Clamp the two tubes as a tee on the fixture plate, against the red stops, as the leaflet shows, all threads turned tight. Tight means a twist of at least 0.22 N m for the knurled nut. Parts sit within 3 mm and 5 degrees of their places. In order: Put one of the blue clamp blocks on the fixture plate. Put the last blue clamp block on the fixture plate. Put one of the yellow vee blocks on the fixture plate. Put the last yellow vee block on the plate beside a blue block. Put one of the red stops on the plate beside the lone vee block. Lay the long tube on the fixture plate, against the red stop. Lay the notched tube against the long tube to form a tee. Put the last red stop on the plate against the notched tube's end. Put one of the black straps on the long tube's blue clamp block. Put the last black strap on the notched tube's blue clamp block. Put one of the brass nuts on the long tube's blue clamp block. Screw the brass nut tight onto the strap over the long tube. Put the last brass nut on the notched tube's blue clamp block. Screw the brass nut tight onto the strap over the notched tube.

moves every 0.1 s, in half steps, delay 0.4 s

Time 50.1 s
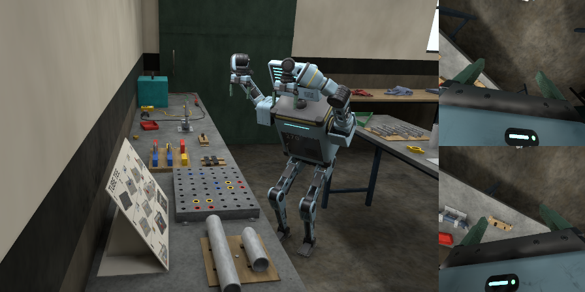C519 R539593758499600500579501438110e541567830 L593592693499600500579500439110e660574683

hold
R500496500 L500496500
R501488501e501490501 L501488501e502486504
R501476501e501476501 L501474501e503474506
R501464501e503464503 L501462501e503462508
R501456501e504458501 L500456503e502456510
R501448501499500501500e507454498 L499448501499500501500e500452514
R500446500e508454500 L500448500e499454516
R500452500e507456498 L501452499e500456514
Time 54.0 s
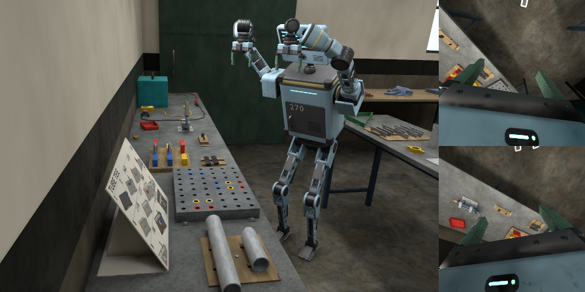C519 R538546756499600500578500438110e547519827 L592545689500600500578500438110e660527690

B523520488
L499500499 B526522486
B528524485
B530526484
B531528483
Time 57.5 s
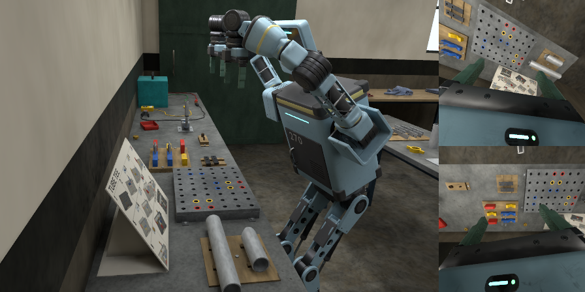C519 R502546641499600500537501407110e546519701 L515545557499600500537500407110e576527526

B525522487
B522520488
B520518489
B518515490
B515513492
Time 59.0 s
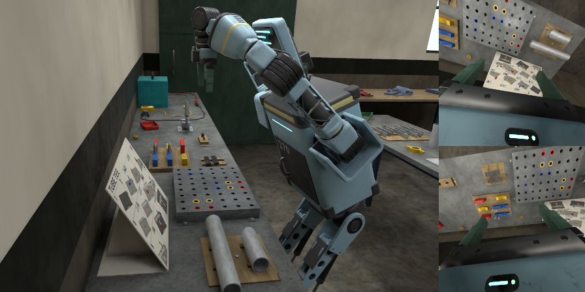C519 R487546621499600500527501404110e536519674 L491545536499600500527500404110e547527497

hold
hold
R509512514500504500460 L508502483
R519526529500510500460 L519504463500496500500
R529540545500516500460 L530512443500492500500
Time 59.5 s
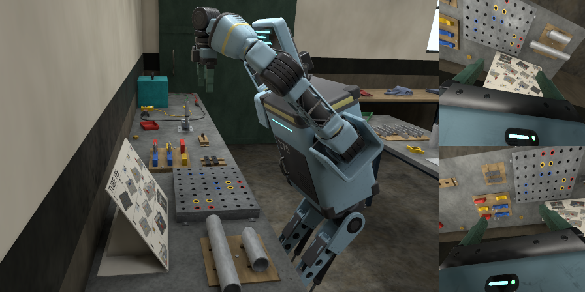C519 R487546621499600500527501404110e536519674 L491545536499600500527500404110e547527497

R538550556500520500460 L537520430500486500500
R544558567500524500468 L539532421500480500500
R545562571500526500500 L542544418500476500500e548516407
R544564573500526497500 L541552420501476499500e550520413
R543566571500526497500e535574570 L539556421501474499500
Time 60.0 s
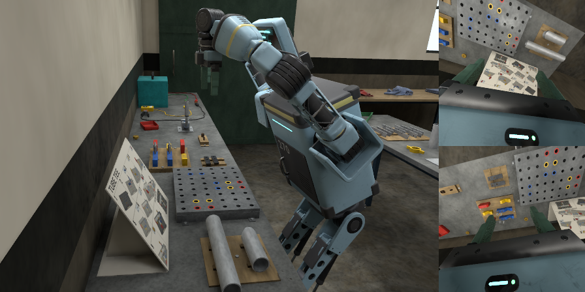C519 R493554630499600500516501401060e541525685 L497548525499600500532500405110e551528483

R540568571501528499500e547572564 L537562424499474499500
R537566569501528499500e542576554 L535560431499476499500
R528552552501522499500e522574543 L529548447500482500500
R518534534500514500500e502564527 L516532466500488500500
R510526527501512499500 L511524474500490500500
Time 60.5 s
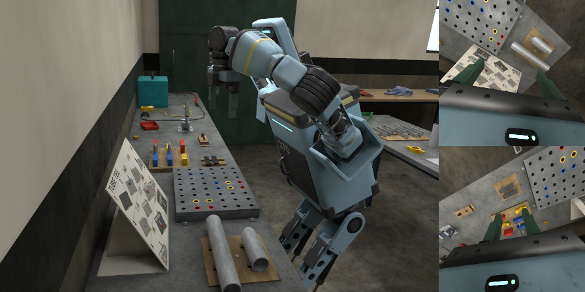C519 R504572649499600500491500400042e552543705 L507562503499600500553500415110e564535459

R509528525501512499500 L511526474501490499500
R509524525501512501500e497556514 L512522476500492500500
R509524522501512501500e512536511 L512522476499492499500
R506528523501514499500e526518511 L514524474499490499500
R505530524501514499500e540498508 L514524474500490500500
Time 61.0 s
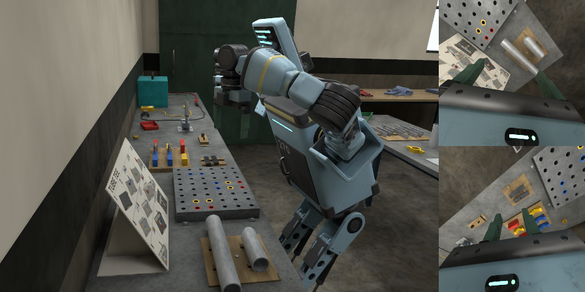C519 R509583660500600500475500403042e553562713 L512572493499600500564501423110e572541450

R505530524500516500500e555480506 L514524474500490500500
R505530524500516500500e561468503 L512524476500492500500
R503532525500518500500e558464497 L514526474500490500500
R485550527500530500500e540474496 L520542459500484500500
R464570526500544500500 L530558440500478500500
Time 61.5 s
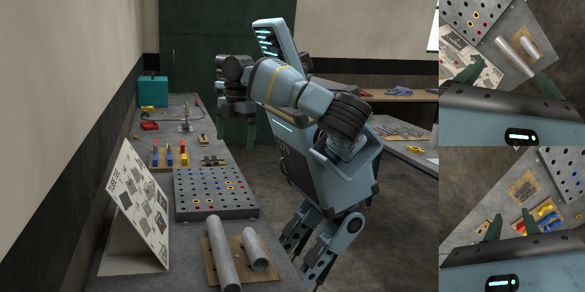C519 R511590666500600500463500407042e561566715 L516578486500600500570500429110e577545445

R439570511500550500500 L534566427500476500500
R419558489500548500500e414550500 L535566426500474500500
R410542472500540500500e382590495 L534560430500476500500
R413530466500532500500 L533552434500478500500
R416524464501530501500e380622466 L534546433500478500500
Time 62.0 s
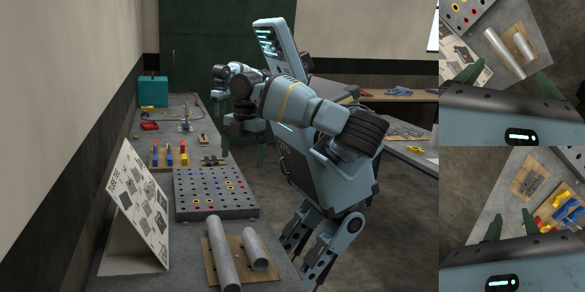C519 R505604672500600500436500424042e567562715 L522591473499600500581500441110e587554437

R414524457501530501500e383608446 L537544424500476500500
R408524448501530501500e394572437 L539540421500480500500
R405526445503530500500e408538437 L538530426499486499500
R408528448501530501500e425514442 L530518437500490500500
R411536451501530501500e435500446 L524508451
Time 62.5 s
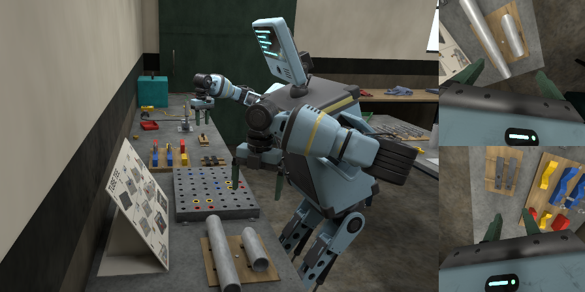C519 R481613664500600499414500448042e535589709 L532605454499600500592501460110e603567431

R416544452501530501500e445490450 L516502469
R424552455500528503500e454488456 L507500484499500499500
R436558463500520503500e465498461 L501500496
R456564477
R474558486499502501500
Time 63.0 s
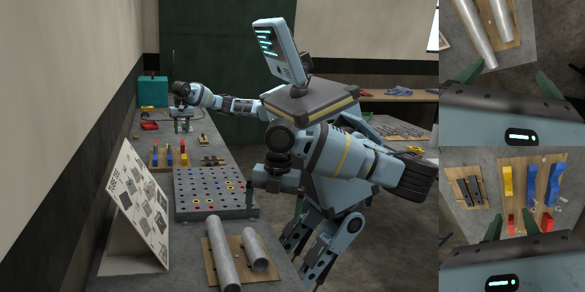C519 R457622650501600500403501475042e514594693 L539610439499600501595501468110e613575430

R489548495
R497532497
R500520500
R500512500
hold
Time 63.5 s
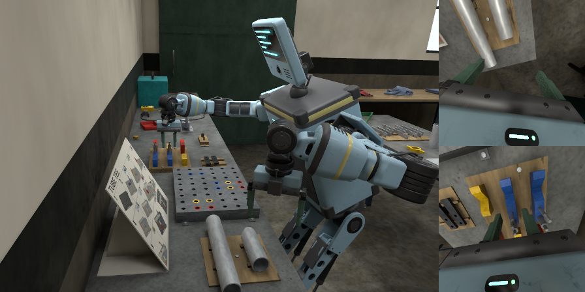C519 R446637644501600500401501484042e509596686 L539610438500600500595500468110e613575430

R500502500
hold
hold
hold
R502508507500502500500
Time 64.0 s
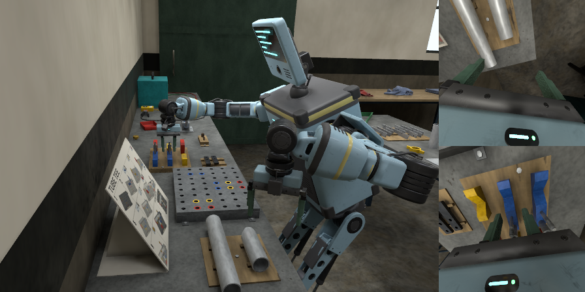C519 R446641644500600500401500484042e509597686 L539610438500600500595500468110e613575430

R505518513500504500500
R504528510500504500500
R503534506
R501530501
R501520501
R500510500
R500504500
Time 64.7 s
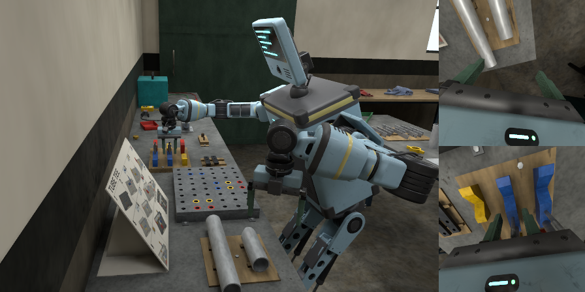C519 R447645646500600500401500486042e510598687 L540610438500600500595500468110e613575430

hold
hold
R500500500500500500460
R500500500500500500460
R500500500500500500460
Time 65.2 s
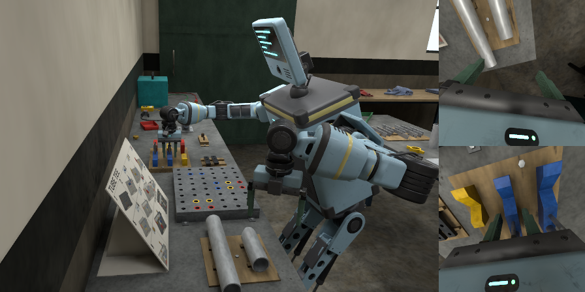C519 R447649646500600500401500486042e511600687 L539610438500600500595500468110e613575430

R500500500500502500472
hold
R500500500500500500500
R500496500
R500478500
R501454499
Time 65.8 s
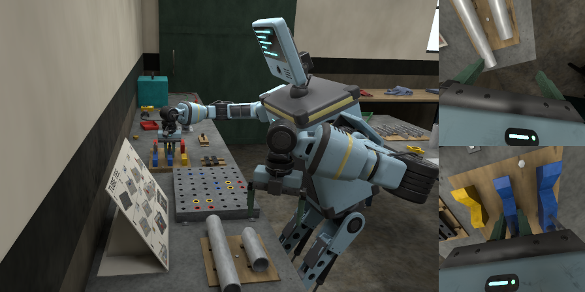C519 R447649646500600500401500487024e511600687 L539610438500600500595500468110e613575430

R512434484
R528426465
R543436447
R557450432
R563466425
R566472419e486480486
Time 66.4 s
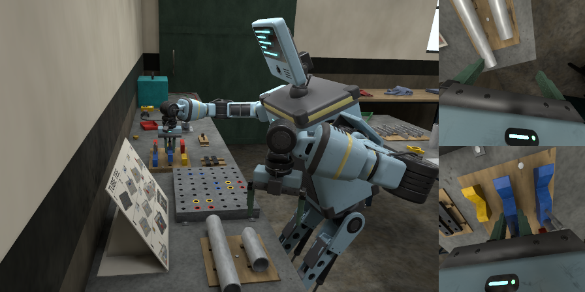C519 R449639644500600500401500486024e510597687 L539610438500600500595500468110e613575430

R566480419499498499500e483478481 L500500500
R569484419e480476475
R569490419e477484469
R568492418e472482462
R568494418e471482455
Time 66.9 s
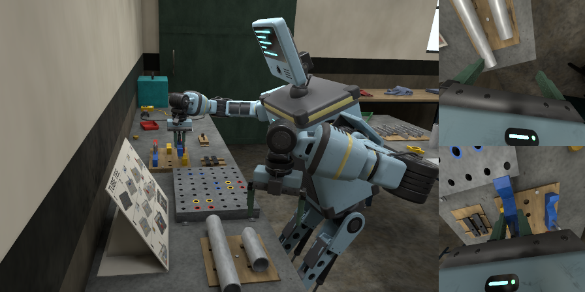C519 R464628624499600500401499486024e507593684 L539610438500600500595500468110e613575430

R566496419500498500500e471488447
R568502421e470500438
R569506419e470492433
R566512422e472484431
R561514425e476490430
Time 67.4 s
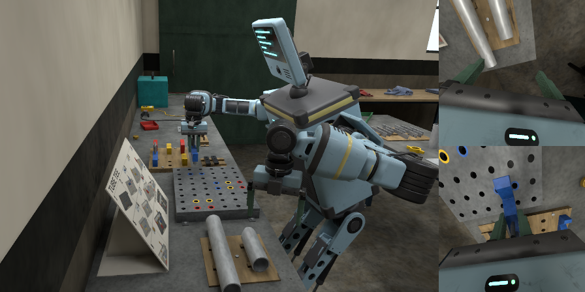C519 R480627605500600500401500486024e501589676 L539610438500600500595500468110e613575430

R552522437e482506435
R541524451e489512448
R526530473e495518468
R512528487e498516487
R504522496
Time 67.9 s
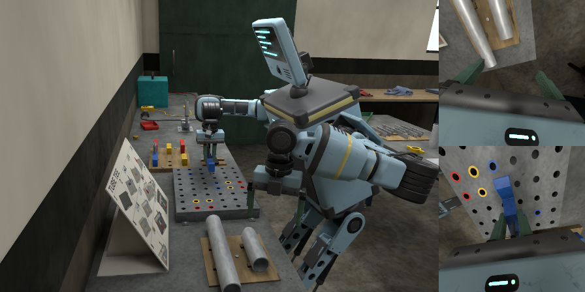C519 R499630581500600500401500485024e493588655 L539610438500600500595500468110e613575430

R500510500
R500504500
R500502500
hold
hold
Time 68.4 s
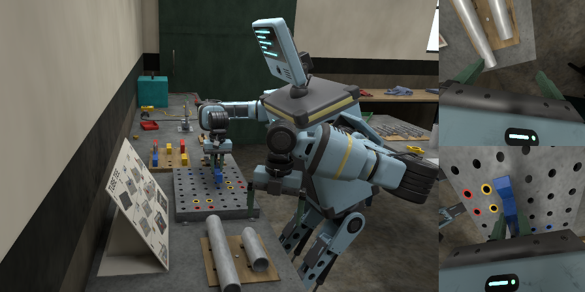C519 R504637576500600500401500485024e492591651 L539610438500600500595500468110e613575430

R499500501
R500504503
R500506506
R500506506500502500500
R500508503
R501508501
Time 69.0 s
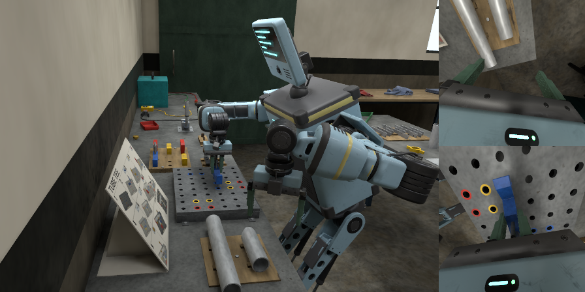C519 R503638576500600500401500485024e492592651 L539610438500600500595500468110e613575430

R500508500
R500508500
R500508500
R500508500
R500508500
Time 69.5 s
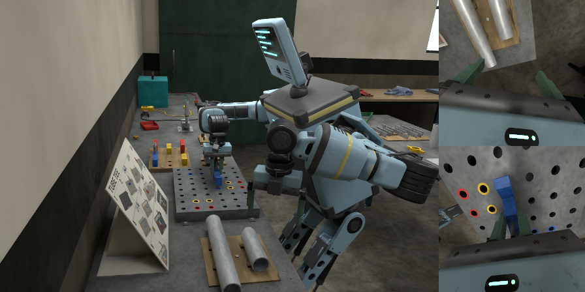C519 R504640577500600500401500486024e492594652 L539610438500600500595500468110e613575430

R500508500
R500508500
R500508500
R500506500
R500498500
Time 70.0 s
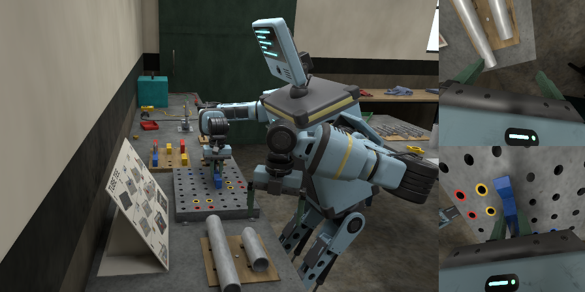C519 R503643577500600500401500486024e493595652 L539610438500600500595500468110e613575430

hold
hold
hold
hold
hold
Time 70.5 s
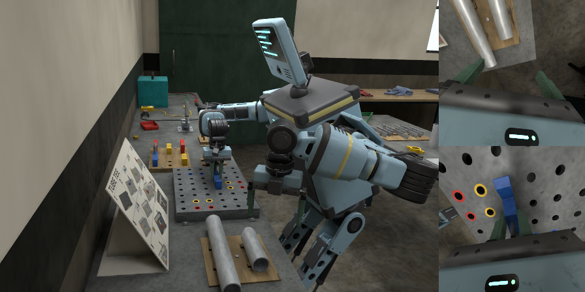C519 R503644577500600500401500486024e493595653 L539610438500600500595500468110e613575430

R500498500500500500518
R500500500
hold
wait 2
R500488500
R500468500
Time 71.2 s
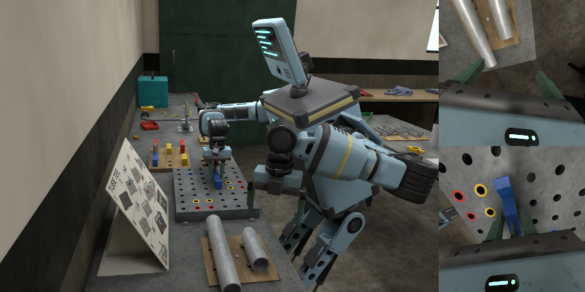C519 R503644577500600500401500486042e493595653 L539610438500600500595500468110e613575430

R500444500
R500424500
R497410503
R490406507e500426500
R471422525e506430525
R443446548e514460552
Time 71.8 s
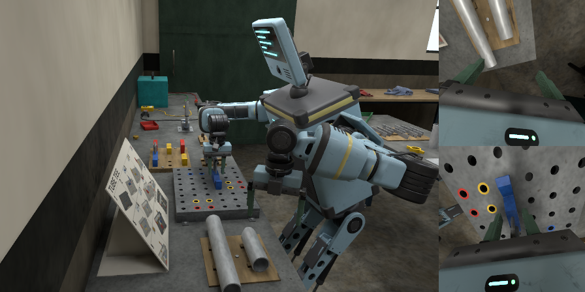C519 R503636577500600500401500486042e492590652 L539610438500600500595500468110e613575430

R426474565e518490562
R418484571
R419494570
R421498568501498501500
R419500570
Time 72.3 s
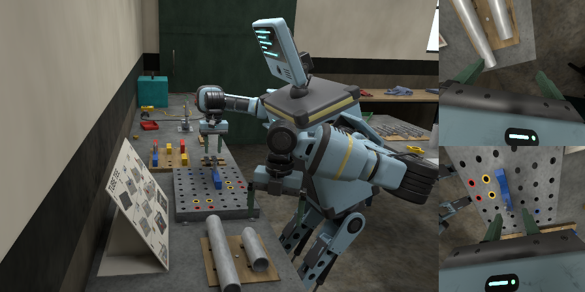C519 R495616584500600500401500485042e494578661 L540610438500600500595500468110e613575430

R418502568
R418504568
R419508570500498500500
R421510568e512498520
R419512570
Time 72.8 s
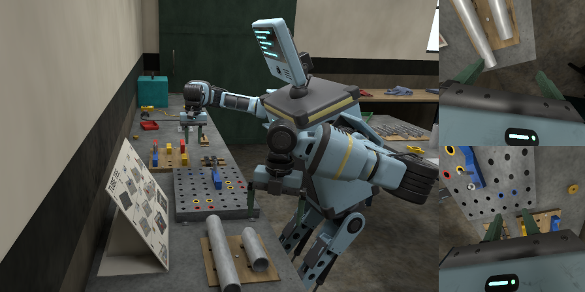C519 R474614603500600500401500485042e500579674 L539610438500600500595500468110e613575430

R419512570501500501500
R419518570
R421520565501498501500
R421524565
R430538558
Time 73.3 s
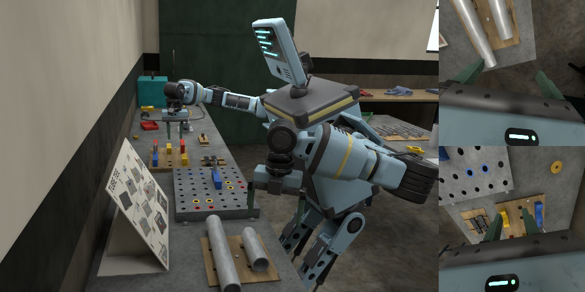C519 R452617623501600500401500484042e502580678 L539610438500600500595500468110e613575430

R443556548
R464566529
R485568510
R497562500
R500548497
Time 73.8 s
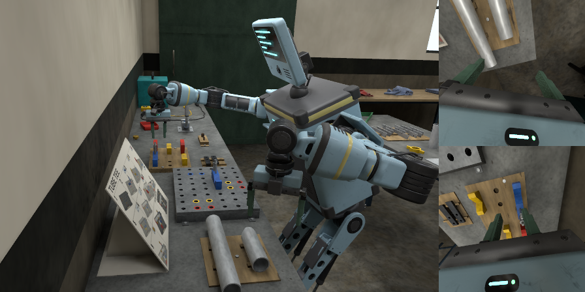C519 R433625640501600500401501483042e500583674 L539610438500600500595500468110e613575430

R499532499
R500518500
R500508500
hold
hold
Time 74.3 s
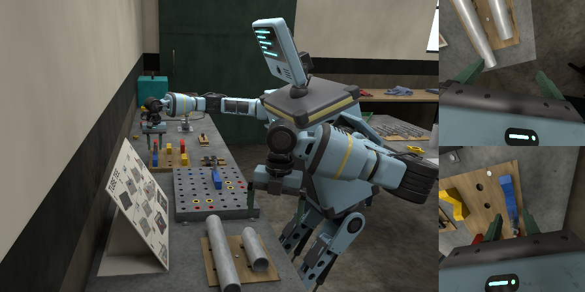C519 R429640643500600500401500483042e499589673 L539610438500600500595500468110e613575430

R501504499
R501518499500504500500
R503532500500506500500
R501534499
R501528499499502501500
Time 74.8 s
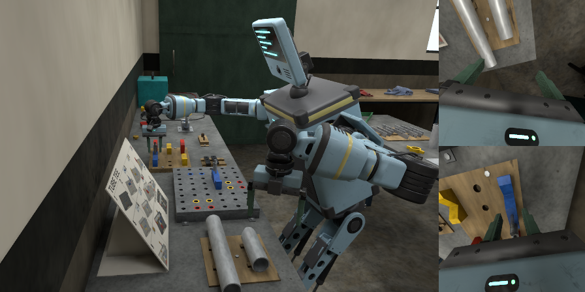C519 R429642643500600500401500483042e500589673 L539610438500600500595500468110e613575430

R501518499
hold
hold
hold
R500500500500500500460
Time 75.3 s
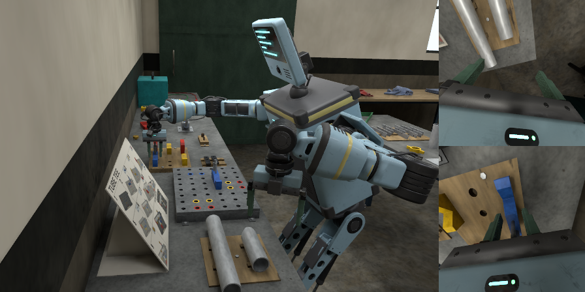C519 R430648643500600500401500486042e500592673 L539610438500600500595500468110e613575430

R500500500500500500460
R500500500500500500461
hold
hold
hold
R500486500
